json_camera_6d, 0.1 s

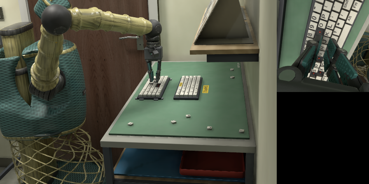R 78 -71 1810, 6 96 26, -98 0 21, 17. Base. Camera 600, -7 -94 -33
{"arm": {"position": [0.078, -0.071, 1.810], "rotation": [-0.198, 0.266, -0.943, -0.979, 0.002, 0.206], "gripper": 0.017}, "base": [0.000, 0.000, 0.000]}

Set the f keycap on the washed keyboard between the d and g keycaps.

{"arm": {"position": [0.088, -0.082, 1.773], "rotation": [-0.097, 0.226, -0.969, -0.993, 0.037, 0.108], "gripper": 0.030}, "base": [0.000, 0.000, -0.001]}
